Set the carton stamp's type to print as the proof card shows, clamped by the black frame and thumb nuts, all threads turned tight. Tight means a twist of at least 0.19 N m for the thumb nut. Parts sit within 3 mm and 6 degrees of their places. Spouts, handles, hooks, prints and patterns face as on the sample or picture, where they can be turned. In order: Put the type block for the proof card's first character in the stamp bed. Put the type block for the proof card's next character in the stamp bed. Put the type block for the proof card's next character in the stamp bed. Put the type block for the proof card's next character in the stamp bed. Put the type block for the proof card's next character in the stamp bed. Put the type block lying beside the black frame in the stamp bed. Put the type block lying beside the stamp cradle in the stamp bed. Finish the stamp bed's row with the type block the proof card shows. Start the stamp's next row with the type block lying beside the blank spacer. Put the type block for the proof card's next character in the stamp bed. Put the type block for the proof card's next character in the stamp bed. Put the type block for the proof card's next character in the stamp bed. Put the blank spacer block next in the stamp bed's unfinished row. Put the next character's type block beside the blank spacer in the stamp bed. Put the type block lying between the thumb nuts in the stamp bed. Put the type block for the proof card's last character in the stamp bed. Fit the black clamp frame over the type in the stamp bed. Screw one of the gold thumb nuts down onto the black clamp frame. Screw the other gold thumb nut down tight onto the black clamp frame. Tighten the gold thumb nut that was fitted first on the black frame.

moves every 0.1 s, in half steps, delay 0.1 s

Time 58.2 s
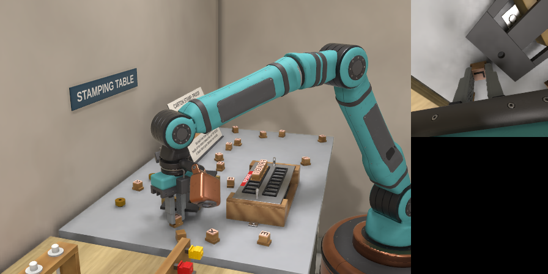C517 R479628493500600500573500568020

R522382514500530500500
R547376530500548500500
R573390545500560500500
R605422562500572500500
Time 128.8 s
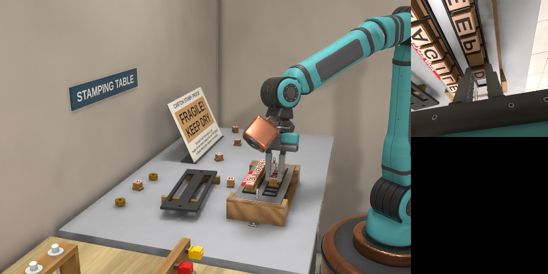C517 R543614519492597477594500467020

hold
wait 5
R503496504
hold
hold
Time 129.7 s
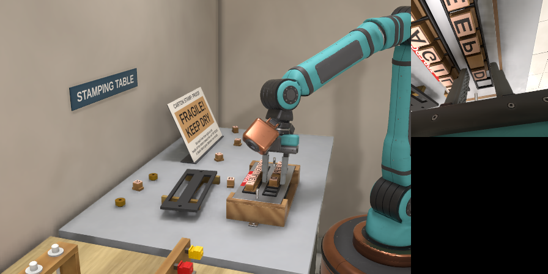C517 R543615519492597477594500467037

hold
hold
R499478502
R494456503500502500500
R474430511500516500500
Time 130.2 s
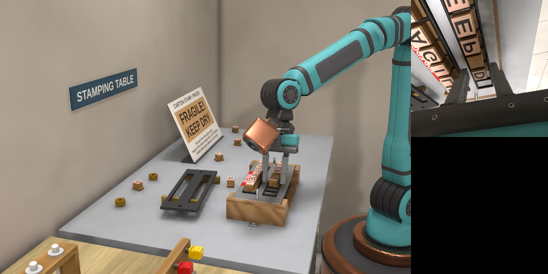C517 R543615519492597477594500467037

R448420519503536499500
R417434530504568497500
R397458537506594497500
R387480540507612495500
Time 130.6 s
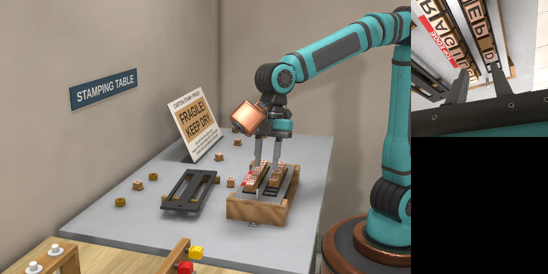C517 R536604521489597480587500451037

R386492542506622494500
R386496542506624494500
R388498541504626493500
R388502541502626492500
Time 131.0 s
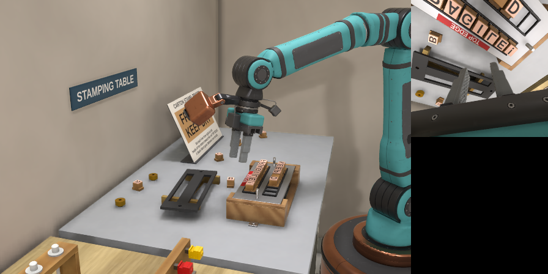C517 R517601528484598492540499408037

R391504541502626492500
R391506541500626491500
R392506539498626492500
R392508539497626494500
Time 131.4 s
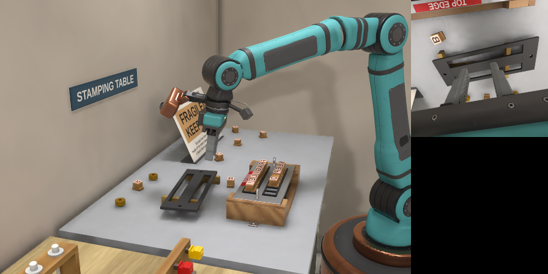C517 R499602534488599503470499405037

R393510537497624494500
R394514535494624494500
R392516534493624496500
R393520533492626498500
